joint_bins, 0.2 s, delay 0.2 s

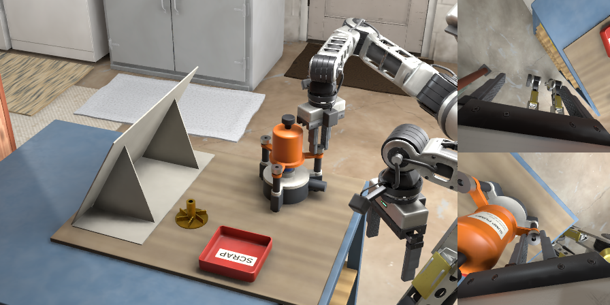R joints 127 72 -112 125 -73 94 127, 334 -285 142, 0 0 -100, -97 -26 0, 25. L joints 128 44 -108 96 117 -97 49, 434 212 233, 0 0 -100, 0 -100 0, 110. Torso joints 349. Base. Camera 949 946 963, -25 -81 -52, -95 30 -1

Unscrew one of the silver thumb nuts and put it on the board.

120 129 137 128 127 130 47 0 128 128 128 128 128 128 128 255 128 128 128 128
